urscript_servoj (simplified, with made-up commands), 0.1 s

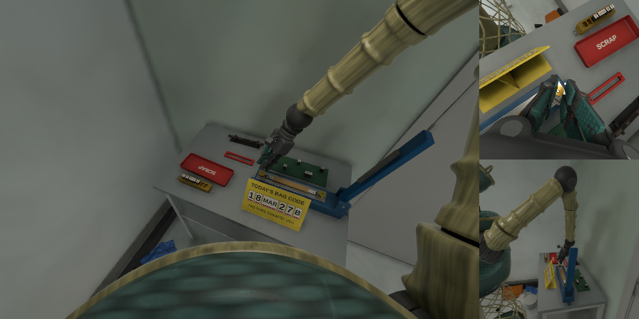R joints 136 18 13 120 6 -26 69, 607 -126 143, -11 41 -90, 97 24 -1, 14. Torso joints 685. Base. Head -2 49. Camera 128 -4 730, 65 -3 -76, -4 -100 0
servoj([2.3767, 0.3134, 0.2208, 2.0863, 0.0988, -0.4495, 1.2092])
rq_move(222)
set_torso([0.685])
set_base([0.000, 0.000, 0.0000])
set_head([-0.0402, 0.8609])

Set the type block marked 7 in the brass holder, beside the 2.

servoj([2.3661, 0.2580, 0.2846, 2.1189, 0.2029, -0.3302, 1.3029])
rq_move(233)
set_base([0.000, 0.000, -0.0001])
set_head([-0.0378, 0.8597])
